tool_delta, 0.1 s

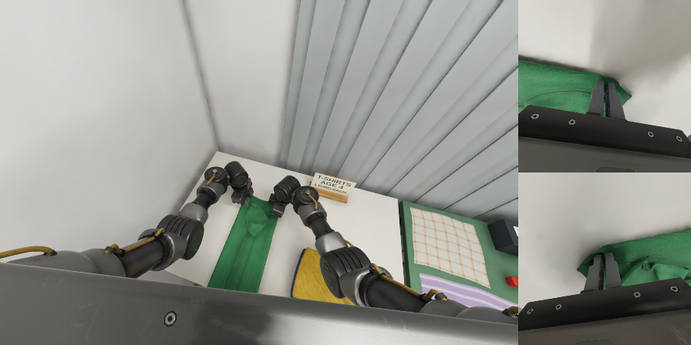R 71 804 376, -14 99 5, -32 0 -95, 6. L -58 804 421, 13 99 -4, 32 0 95, 5. Base. Head 6 54. Camera 821, 0 81 59, 100 0 0

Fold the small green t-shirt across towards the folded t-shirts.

R501504502499500500498 L500497502501500500498 B500500500
